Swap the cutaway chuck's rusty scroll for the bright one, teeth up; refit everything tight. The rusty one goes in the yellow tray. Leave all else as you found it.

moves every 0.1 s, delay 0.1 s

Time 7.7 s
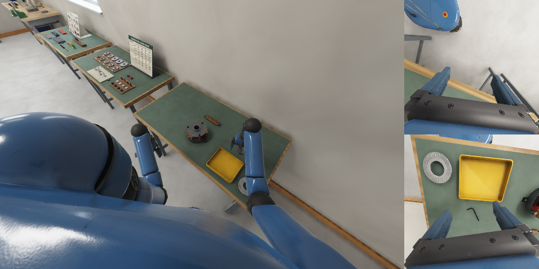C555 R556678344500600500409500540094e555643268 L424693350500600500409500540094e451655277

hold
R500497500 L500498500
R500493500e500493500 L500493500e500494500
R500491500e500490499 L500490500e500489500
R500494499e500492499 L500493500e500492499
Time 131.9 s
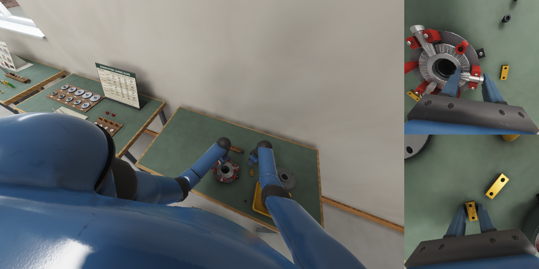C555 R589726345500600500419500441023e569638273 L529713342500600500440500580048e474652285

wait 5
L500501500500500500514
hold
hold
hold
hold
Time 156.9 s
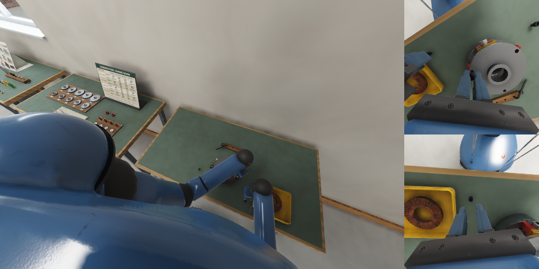C555 R565712287500600500401500516024e552655208 L548699316500600500452500587012e479652278

hold
hold
L500500500
R500503499 L500502500
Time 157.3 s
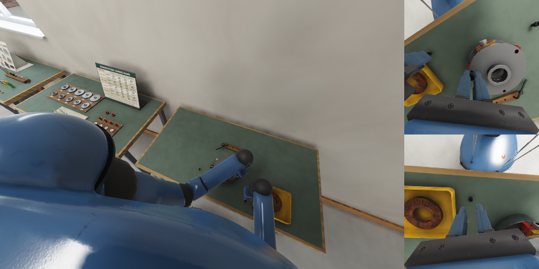C555 R565712287500600500401500516024e552655208 L548699316500600500451500587012e479652278

R499509496 L500505500
R499515494 L500507500
R499519494 L500508500
R500520495 L500507500
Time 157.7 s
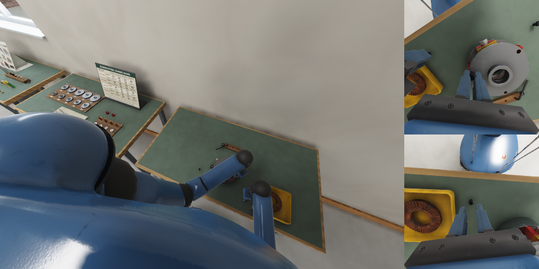C555 R565716285500600500401500516024e552654207 L548701316500600500451500587012e479652278

R500517497 L500506500
R500511499 L500505500
hold
R500501500
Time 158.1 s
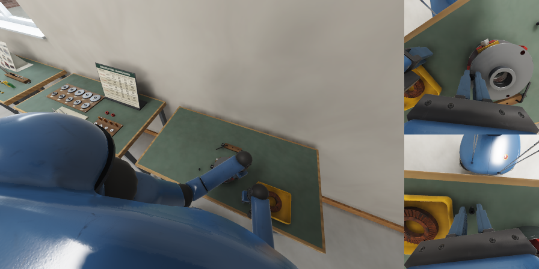C555 R565723284500600500401500516024e551654206 L548704317500600500451500587012e479652278

R500500500500500500476
hold
hold
hold
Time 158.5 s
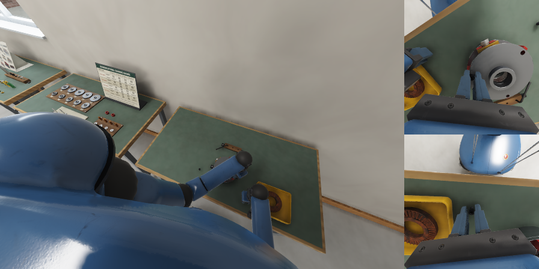C555 R565723284500600500401500516012e552654206 L548704317500600500451500587012e479652278

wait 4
L500500500
hold
hold
hold
L500500500500500500514
hold
hold
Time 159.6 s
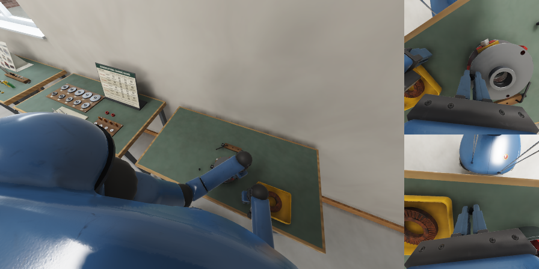C555 R565723284500600500401500516012e551654206 L548704316500600500451500587012e479652278

hold
R500498500 L500497500
R500491500 L500491500
R499481502 L495486502500499499500
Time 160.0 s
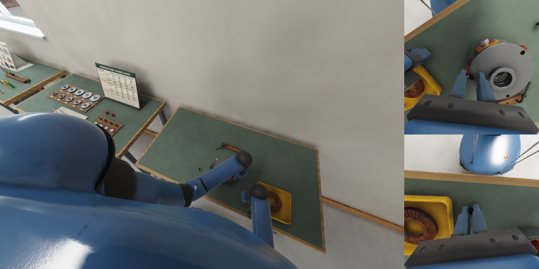C555 R565723284500600500401500516012e551654206 L548704316500600500451500587026e479652278

R498468508 L482485506500495499500
R495458516500498500500 L468487512500491500500
R490456527499497500500 L455493518500487500500
R487459538499496500500 L446498521500483500500
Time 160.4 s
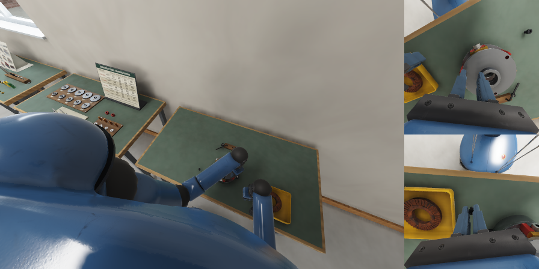C555 R564710288500600501401500515012e552655209 L541698320501600500445500584026e474653277

R485467547500495500500 L443500522500482501500
R483477552500494500500 L443502523500483501500
R482488555500493500500 L444505522500483500500
R482496557500493500500 L448510520500484500500
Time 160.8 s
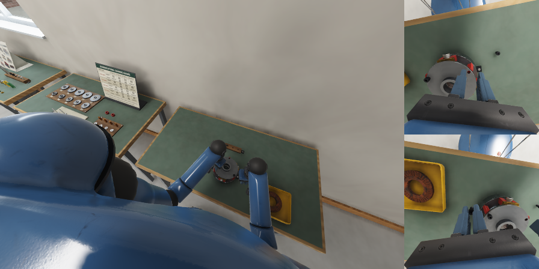C555 R557695307500600500400500508012e555655230 L516697329501600500425500567026e462655272

R481499557500494500500 L461523515500488501500
R482500556501494501500 L476533509500493501500
R484503552501494501500 L488529504
R487507543501495500500 L497519502501499501500
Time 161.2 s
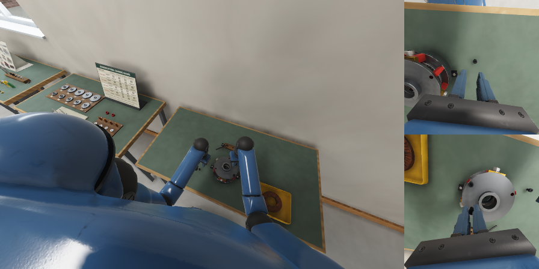C555 R549694333500600499400500497012e553650255 L499707336501600499415501552026e457656268

R492512524
R498514508 L501501499
R500509500 L500499499
hold
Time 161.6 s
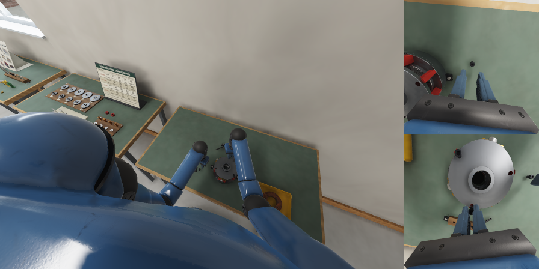C555 R545699345500600499400500493012e551644265 L498712336500600500414500551026e457656267

hold
hold
hold
hold
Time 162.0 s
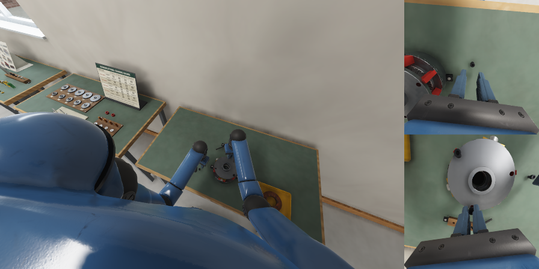C555 R545699345500600500400500493012e551645265 L498712336500600500414500551026e457656268

hold
L500499500
hold
hold
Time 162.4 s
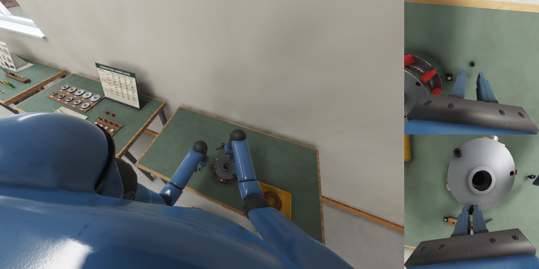C555 R545699345500600500400500493012e551645265 L498712336500600500414500551026e457656268

R500504501 L498507497
R500507502 L496514495
R499508501 L496519494
R499507500 L497521494
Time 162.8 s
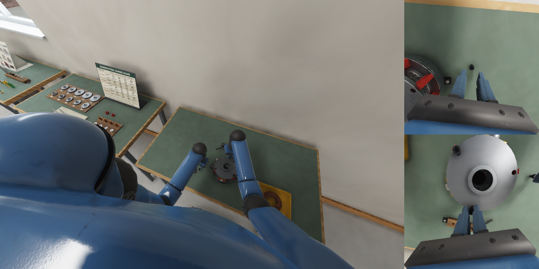C555 R545701345500600500400500493012e551644266 L497716335500600500414500551026e456656266

R500507499500499500500 L498519496
R500505500 L499514498
R500503500 L500507500
L500502500
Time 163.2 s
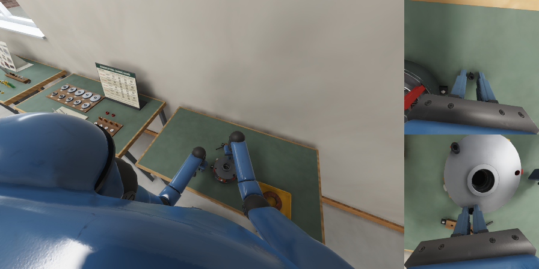C555 R545704345500600500400500492012e551644266 L496723334500600500414500551026e456656265

hold
L500500500500500500474
hold
hold
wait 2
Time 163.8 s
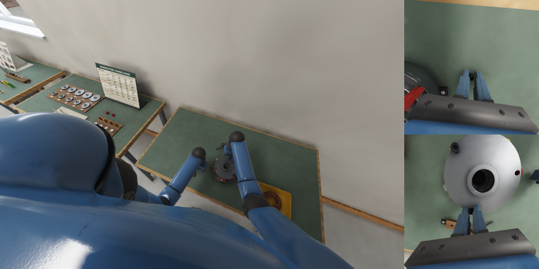C555 R545704345500600500400500492012e551644266 L496724334500600500414500551013e456656265

hold
hold
hold
R500500500
hold
hold
hold
R500500500500500500514
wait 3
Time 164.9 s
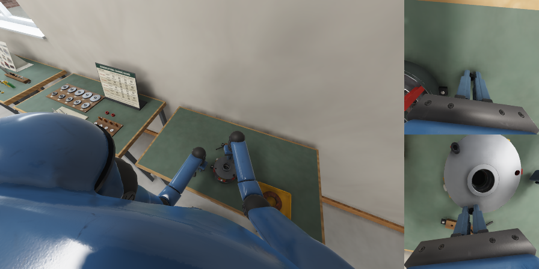C555 R545704345500600500400500492012e551644266 L496723334500600500414500551012e455656265

hold
hold
R500497500 L500497500
R501492499 L500490500
R505487496500502500500 L500479500
